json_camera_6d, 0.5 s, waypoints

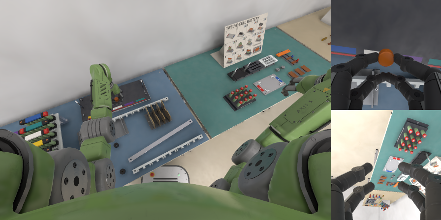R 521 -60 522, 36 9 93, -71 -62 33, 40, tips 18 -28 147, 18 28 147, -18 28 147, -18 -28 147. L -312 -61 857, 0 47 88, 87 -44 24, 18, tips 18 17 146, 18 -17 146, -18 -4 145, -18 5 145. Base. Head 0 62. Camera 816, 0 -47 -88
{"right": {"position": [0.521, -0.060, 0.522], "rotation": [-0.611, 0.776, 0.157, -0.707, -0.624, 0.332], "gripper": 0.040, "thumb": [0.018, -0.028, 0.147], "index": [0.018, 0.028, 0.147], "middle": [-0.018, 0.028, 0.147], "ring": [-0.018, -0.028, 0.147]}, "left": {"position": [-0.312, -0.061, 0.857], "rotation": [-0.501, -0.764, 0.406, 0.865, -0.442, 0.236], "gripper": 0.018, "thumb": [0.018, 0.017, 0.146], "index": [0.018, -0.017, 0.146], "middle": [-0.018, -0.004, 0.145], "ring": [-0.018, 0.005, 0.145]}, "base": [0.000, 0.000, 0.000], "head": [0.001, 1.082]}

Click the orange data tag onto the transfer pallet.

{"right": {"position": [0.522, -0.060, 0.523], "rotation": [-0.612, 0.776, 0.153, -0.709, -0.624, 0.329], "gripper": 0.041, "thumb": [0.018, -0.028, 0.147], "index": [0.018, 0.028, 0.147], "middle": [-0.018, 0.028, 0.147], "ring": [-0.018, -0.028, 0.147]}, "left": {"position": [-0.310, -0.061, 0.855], "rotation": [-0.501, -0.768, 0.398, 0.865, -0.440, 0.241], "gripper": 0.004, "thumb": [0.018, -0.012, 0.129], "index": [0.018, 0.024, 0.121], "middle": [-0.018, 0.033, 0.115], "ring": [-0.018, -0.032, 0.116]}, "base": [0.075, 0.052, -0.115], "head": [0.003, 1.081]}
